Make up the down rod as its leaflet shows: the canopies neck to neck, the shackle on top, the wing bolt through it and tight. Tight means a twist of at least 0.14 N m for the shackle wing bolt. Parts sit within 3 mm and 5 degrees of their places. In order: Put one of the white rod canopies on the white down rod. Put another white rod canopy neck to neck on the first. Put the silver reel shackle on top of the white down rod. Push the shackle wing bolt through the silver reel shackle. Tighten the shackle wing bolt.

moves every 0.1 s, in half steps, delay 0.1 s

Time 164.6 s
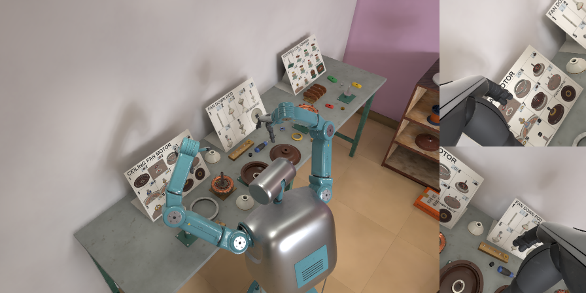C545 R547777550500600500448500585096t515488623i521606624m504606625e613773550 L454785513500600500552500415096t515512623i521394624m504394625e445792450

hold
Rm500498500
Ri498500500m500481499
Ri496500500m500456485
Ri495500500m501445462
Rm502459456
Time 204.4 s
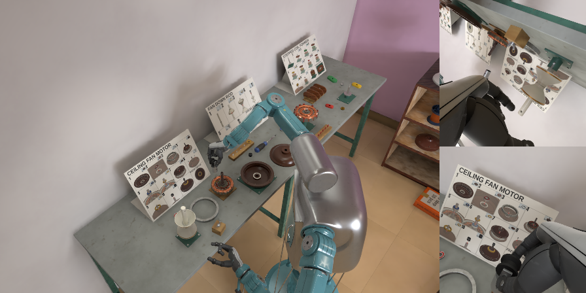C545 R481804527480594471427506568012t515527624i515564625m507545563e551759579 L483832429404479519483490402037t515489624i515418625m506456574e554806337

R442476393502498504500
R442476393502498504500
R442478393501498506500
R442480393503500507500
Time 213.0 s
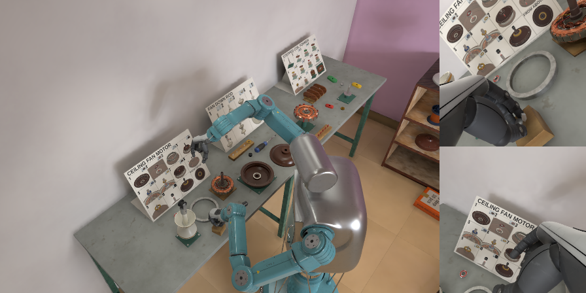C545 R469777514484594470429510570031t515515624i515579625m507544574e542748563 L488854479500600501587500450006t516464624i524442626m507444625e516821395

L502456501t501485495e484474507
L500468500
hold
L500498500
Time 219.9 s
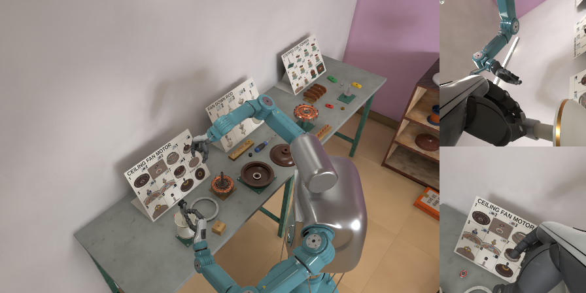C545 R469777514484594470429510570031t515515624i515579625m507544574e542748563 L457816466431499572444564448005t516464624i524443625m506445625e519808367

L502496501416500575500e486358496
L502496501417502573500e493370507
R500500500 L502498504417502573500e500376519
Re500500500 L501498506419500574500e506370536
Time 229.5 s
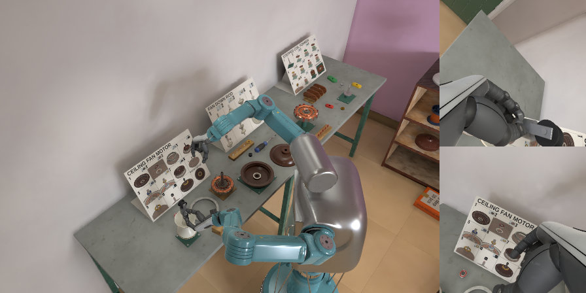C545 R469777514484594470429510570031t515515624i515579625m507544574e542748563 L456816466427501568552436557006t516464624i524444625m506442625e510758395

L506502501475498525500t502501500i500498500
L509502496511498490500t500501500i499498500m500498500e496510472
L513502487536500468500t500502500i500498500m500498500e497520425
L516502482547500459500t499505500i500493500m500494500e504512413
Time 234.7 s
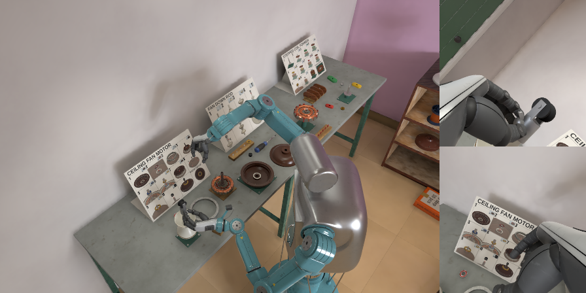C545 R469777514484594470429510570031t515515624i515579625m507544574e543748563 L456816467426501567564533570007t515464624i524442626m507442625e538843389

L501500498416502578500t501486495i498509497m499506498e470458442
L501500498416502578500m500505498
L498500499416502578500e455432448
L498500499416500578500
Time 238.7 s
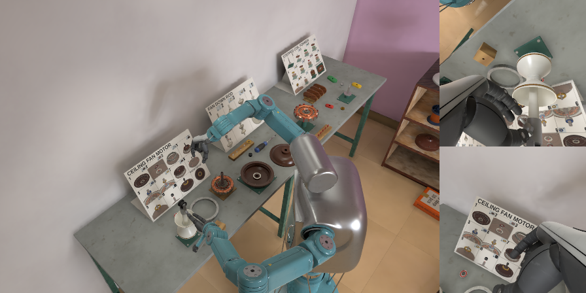C545 R469777513484594470429510570031t515515624i515579625m507544574e543747563 L461816462426500567459421454023t515472624i523434626m506434625e519761366

Re500500500 L504506500580504425500e491592473
L501504498583502424500e493610474
L501504498583502424500
L502502501584500425500
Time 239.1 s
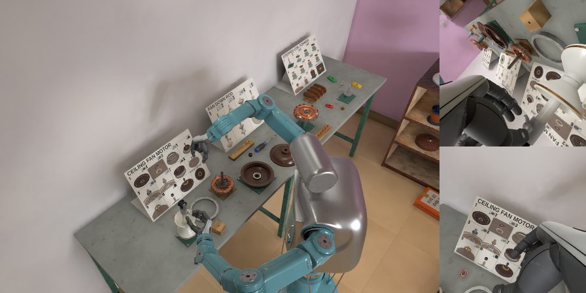C545 R469777513484594470429510570031t515515624i515579625m507544574e543747563 L461816462426501567433490427023t515472624i523434626m506434625e517774364

L502502501584500425500
L500502500584500425500
L499502502585498423500
L501502503585498423500
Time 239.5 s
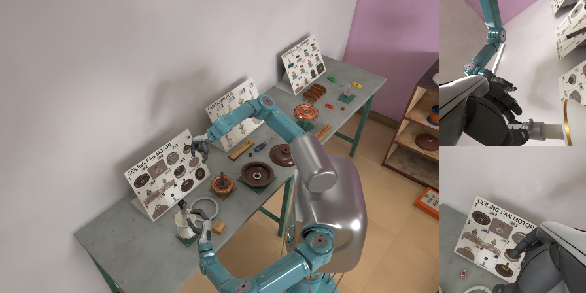C545 R469777514484594470429510570031t515515624i515579625m507544574e543747563 L461816462427501568450568446023t515472624i523434626m506434625e516792366

L501502503584498425500e506570525
L502500501583498424500
L502500504583500424500
L502502504584500425500e509552527
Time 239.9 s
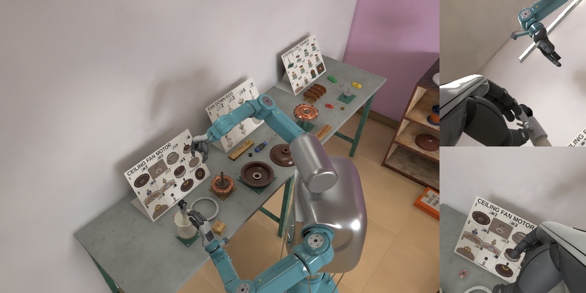C545 R469777514484594470429510570031t515515624i515579625m507544574e543747563 L461816462427501568503600502023t515472624i523434626m506434625e518807370

L501502503584498422500
L501500503584498422500
L502500504583500424500e534572526
L502498504576500432500e550588529
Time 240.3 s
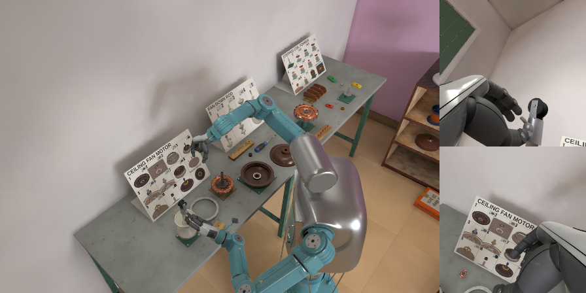C545 R469777514484594470429510570031t515515624i515579625m507544574e543747563 L461816462426500568553563557023t515472624i523434626m506434625e520818376

L503498499544500459500
L501500498
hold
hold
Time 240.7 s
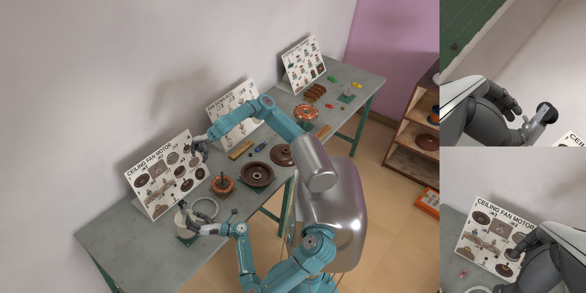C545 R469777514484594470429510570031t515515624i515579625m507544574e543747563 L461816463427500568567519572023t515472624i523434626m506434625e527829379

L499498502534498467500e535552531
L498498503571498436500e567592574
L490500508583500424500e571590613
L482500514577500430500e541550612
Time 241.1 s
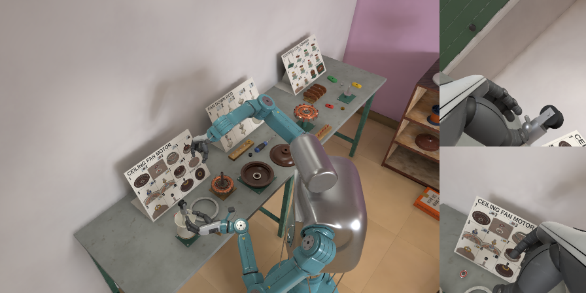C545 R469777514484594470429510570031t515515624i515579625m507544574e543747563 L461816463426500568567485573023t515472624i523434626m506434625e534839387

L481502516548498457500
L483500516517498484500t500498500i500505499m500502500
L490500508t500496500i500507499m500504500
L495498504
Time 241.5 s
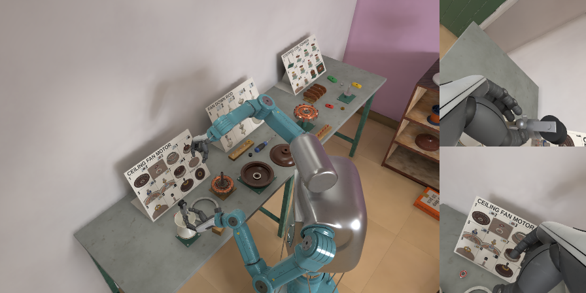C545 R469777514484594470429510570031t515515624i515579625m507544574e543747563 L457816466426500568553438558020t515471624i523437625m506435625e538845403

Lt500496500i500504500m500504500
L500498500497500505500t500497500i500504500m500504500
L500500500480500521500t500497500i500504500m500504500
L500502500459500536500t500496500m500504500
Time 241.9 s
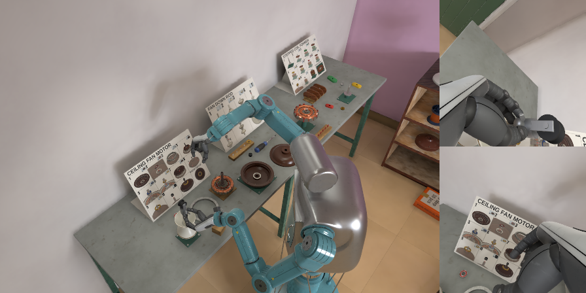C545 R469777514484594470429510570031t515515624i515579625m507544574e543747563 L456816467426500568555442560011t516467624i524442625m506440625e538845402

L498500499441500553500t500501500i500499500m500504500
L498500499428500566500t499498499i500502499m501500500e514506459
L500500500421500574500t499491497i499505498m500501499
L502502501416500578500t500484495i499508497m500503498e494486442
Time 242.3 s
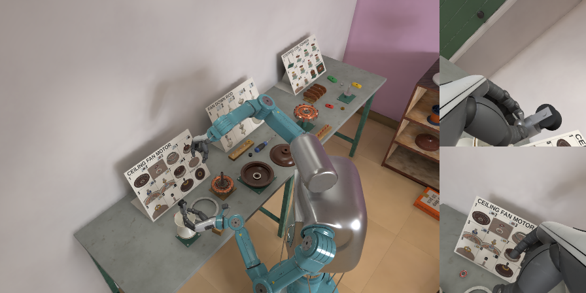C545 R469777514484594470429510570031t515515624i515579625m507544574e543747563 L456816467426500567567502574010t516468624i524442625m507443625e539845394

L502502501415502579500t501483495i498509497m499505497
L500502500414502578500t501485495m499506497
L498500499414500578500e465452443
L498500499415500579500i498510497e453434443
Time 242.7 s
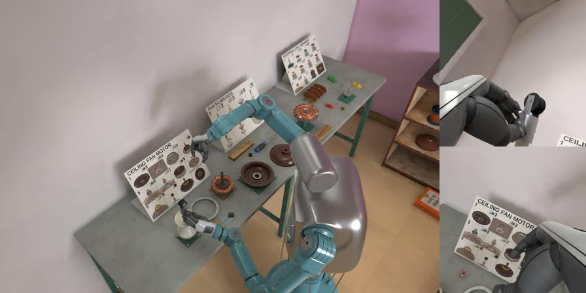C545 R469777514484594470429510570031t515515624i515579625m507544574e543747563 L456816467426500567548571552007t516464624i524442626m506443624e536841384

L499500497415502579500
L499500497414502578500
L498500499414500578500
L498500499414500578500
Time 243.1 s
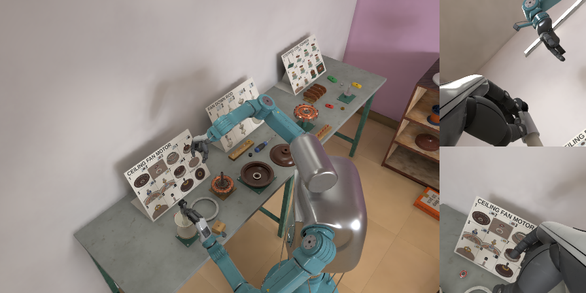C545 R469777514484594470429510570031t515515624i515579625m507544574e543747563 L456816467426500567486598485006t516464624i524443626m506444624e525823371

L498498499414502578500
L498498499412502577500e465388469
L497498501414500578500e467372477
L498498499414500578500e472362488
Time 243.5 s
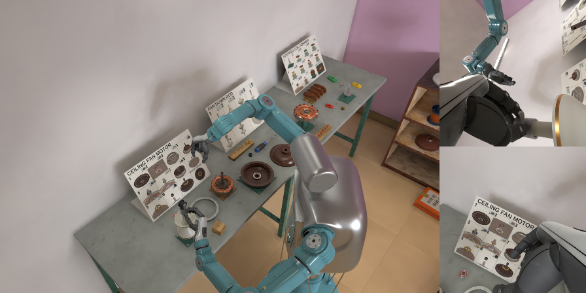C545 R469777514484594470429510570031t515515624i515579625m507544574e543747563 L456816467426500568444556439006t516464624i524443626m505444624e520807366

L500498500415500577500e481360500
L500498500415500577500t501489497m501503499
L499498502412500577500t501491497i499508497e496370526
L499498502412500577500m500502499
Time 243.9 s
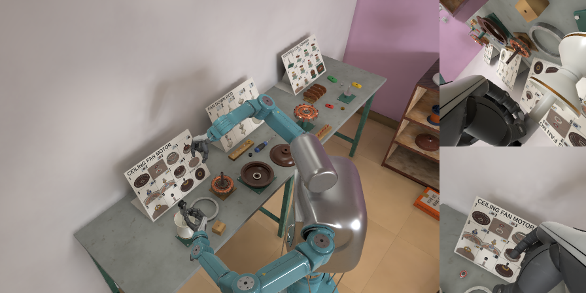C545 R469777514484594470429510570031t515515624i515579625m507544574e543747563 L456816466426499567435472429006t515465624i524443626m506444624e516779365

L499498502415500577500
L499498502415500577500t501488496m500503499e499432547
L500498500414498578500t501486496i498508497m500504499e492482532
L504502500407500581500t501486495m500504498e480520528
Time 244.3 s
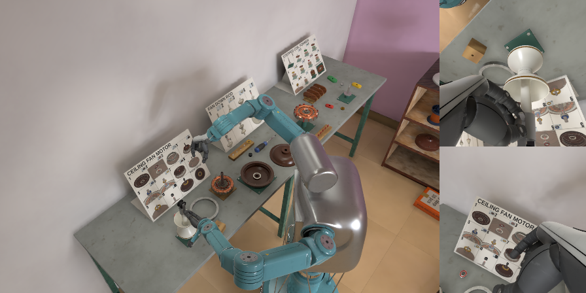C545 R469777514484594470429510570031t515515624i515579625m507544574e543747563 L455816467426499567472410468007t516465624i524443626m506443624e516758374

L503502502416500575500i498509496
L501500503426500567500
L501500503434500560500
L501500503442500556500
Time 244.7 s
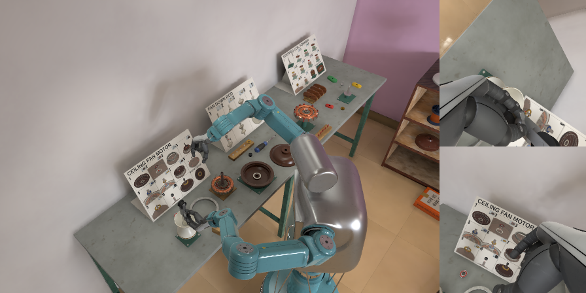C545 R469777514484594470429510570031t515515624i515579625m507544574e543747563 L456816466427501568527408530006t517464624i525443625m506444624e512759383

L501500503449498551500t498487496i497512496m500503499
L501500503455498545500e492498570
L499498502460500538500i498511496m500501500e495504558
L500498500463500533500
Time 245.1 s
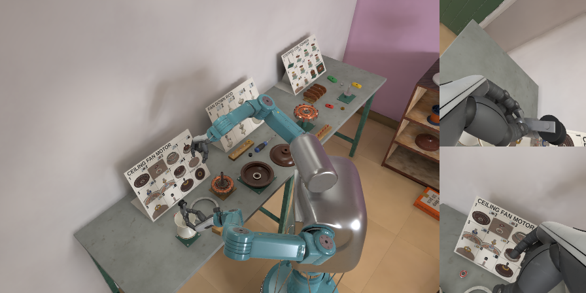C545 R469777514484594470429510570031t515515624i515579625m507544574e543747563 L456816467427500568556443560007t519465624i524441626m506446623e509758398

L499500497469498528500t495486495m500499500e501500552
L500498500474498526500e505490560
L500496500475500525500e509488557
L500498500477500521500t493487495m500503499
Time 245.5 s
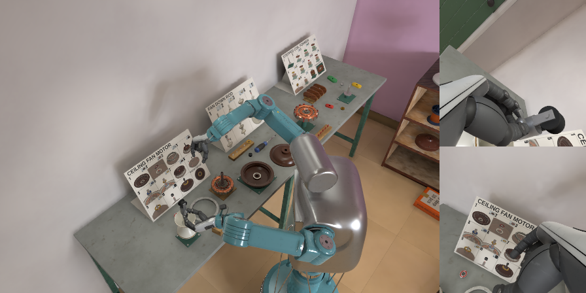C545 R469777514484594470429510570031t515515624i515579625m507544574e543747563 L456816467426500568565472571008t520465624i524440626m506445623e509758409

L498498499487498513500e504500528
hold
L501498498
Lt491485495
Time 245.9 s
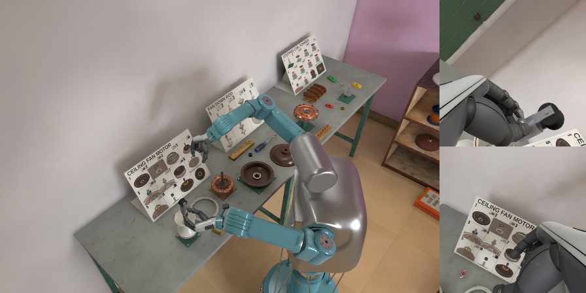C545 R469777514484594470429510570031t515515624i515579625m507544574e543747563 L456816467426500568567485573008t521466624i523440626m506448623e510757416

hold
hold
hold
L500498500522500480500t495491497i499508498e494502454
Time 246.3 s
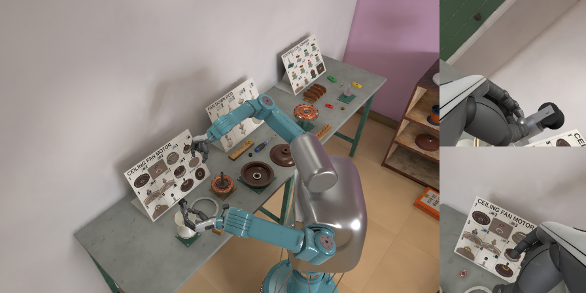C545 R469777514484594470429510570031t515515624i515579625m507544574e543747563 L456816467426500568567485573008t519466624i524440626m506448623e510757415

L501498498545500458500t499498500i500502500e489512401
L500498496561500444500t501501500i500499500m500499500
L502498497569500439500t503502500i500498500m500499500
L504498500559502447500t502503500i500497500m500498500
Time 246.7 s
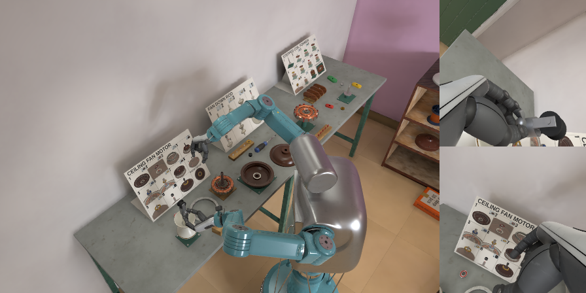C545 R469777513484594470429510570031t515515624i515579625m507544574e543747563 L456816466426500567554441560009t517467625i524440626m506446623e509759400

L504498500542502463500t501503500i500496500m500498500
L502500501522502480500t500506500i500494499m500492500
L500500500507502493500t498504500i500496499m500489501
Lm500489501
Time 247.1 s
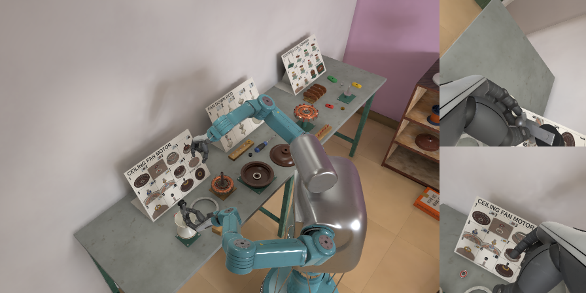C545 R469777514484594470429510570031t515515624i515579625m507544574e543747563 L456816466426500568537417541020t518472624i524434626m506440624e510761387

Lt498500500m500495501
L500502500501502498500t498495500i500503500m500502501
L496502500507514493500t499494500i500505500m500509501e505516465
L492502497513524487500t499494500i500505500m500504500e509530440
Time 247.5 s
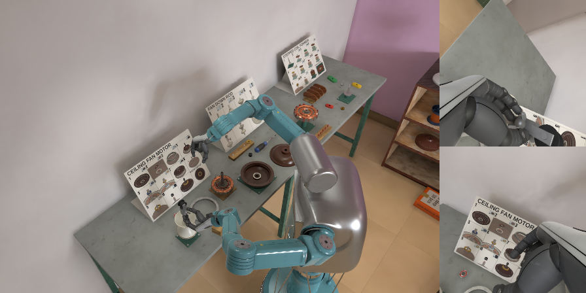C545 R469777514484594470429510570031t515515624i515579625m507544574e543747563 L456816467428500569537416539021t516471625i524435625m506434625e511761386

L494500494511518490500t500495500i500505500m500505500e510526454
Lt500499500i500501500m500501500
Lt500494498i500503499m500505499
L501500503500498500500t501488496i499506498m500507497
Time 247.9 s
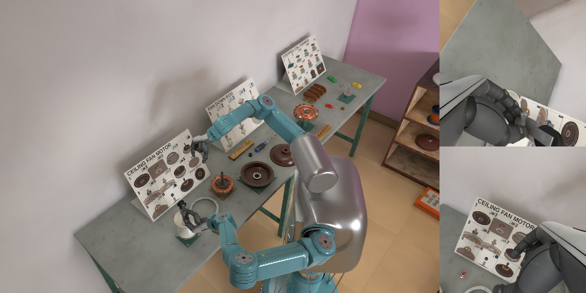C545 R469777514484594470429510570031t515515624i515579625m507544574e543747563 L456816466435500576535411530012t515466625i524439625m506440625e512765377

L503500502500488500500t501489497m500506498e494508510
L507502504500480500500
L506502506500484500500t501491497
Lt501490496i499506498
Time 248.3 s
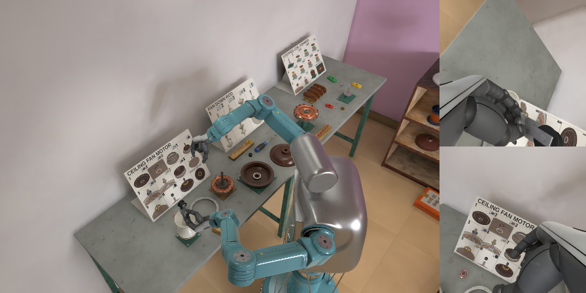C545 R469777514484594470429510570031t515515624i515579625m507544574e543747563 L456816467428500570533411533007t515464624i524440625m507443625e511766380

Lt501491497i499505498
Li499505499
Lt501492498
hold
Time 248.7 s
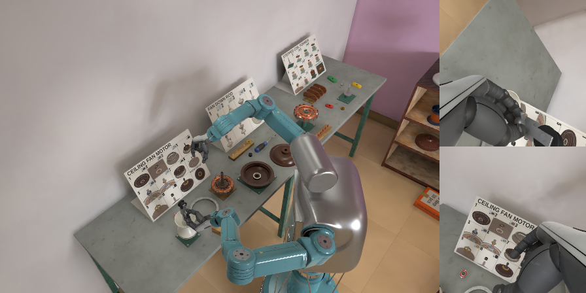C545 R469777514484594470429510570031t515515624i515579625m507544574e543747563 L456816467427500569532411534007t515464624i524441625m507443625e510767381

L500500500500498500500
L501500503500492500500
L501500506500492500500t501493498i499504499m500502499
Li499503499
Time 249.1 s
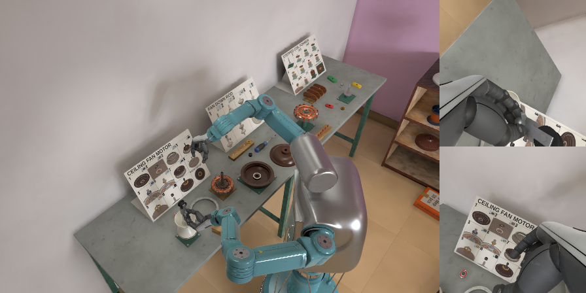C545 R469777514484594470429510570031t515515624i515579625m507544574e543747563 L456816467425500566531412535007t515464624i524441625m507443625e510767383

Lt501494498
Lm500501499
hold
hold
L500500500500496500500t501492498i500504498m499503499
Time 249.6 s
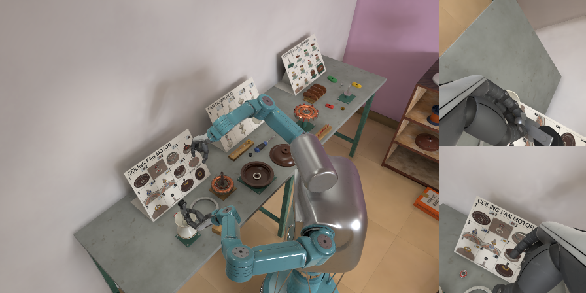C545 R469777514484594470429510570031t515515624i515579625m507544574e543747563 L456816467425500566531412535008t515464624i523440625m507443624e510767383

L502500501500494500500t501494498m499502499
Lt500498500i500501500m500501500
Lt500501500i499499501m501499500
Lt500502500i499499500m501498500
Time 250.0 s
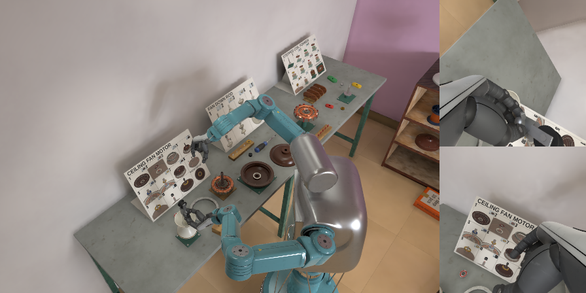C545 R469777514484594470429510570031t515515624i515579625m507544574e543747563 L457816467423500564530412536009t515465624i524440626m506442625e509767384

Lt500502500i499498500m500498500
Lt500502500i500497500m500497500
Lt500505500i500495500m500494500
Lt500506500i500495500m500493500
